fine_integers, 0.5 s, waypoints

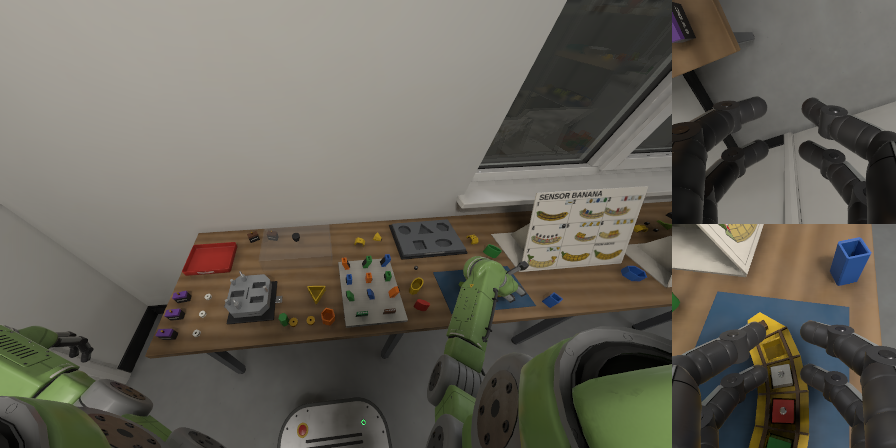R 428 -630 50, 13 -76 -64, -99 -17 0, 24, tips 18 -20 147, 18 20 147, -18 20 146, -18 -21 147. L 292 600 142, -1 0 -100, -93 38 0, 24, tips 18 20 147, 18 -20 147, -18 -20 146, -18 20 147. Base. Camera 112 -7 747, 68 -7 -73, -10 -100 0
42792,-63031,4959,18641,-15711,8681,2409,1842,-2027,14692,1842,1982,14659,-1842,2031,14630,-1842,-2130,14663,29208,60037,14190,17521,-26012,-23,2433,1849,2000,14711,1842,-2033,14678,-1842,-1963,14631,-1842,2001,14667,0,0,0

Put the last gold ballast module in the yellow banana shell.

42810,-63014,6791,18776,-15691,8676,2403,1842,-1927,14692,1842,1941,14663,-1842,2015,14649,-1842,-2030,14663,29194,60042,14207,17523,-26016,-28,2465,1850,1993,14711,1842,-2023,14682,-1842,-1982,14617,-1842,2016,14666,1,-1,0
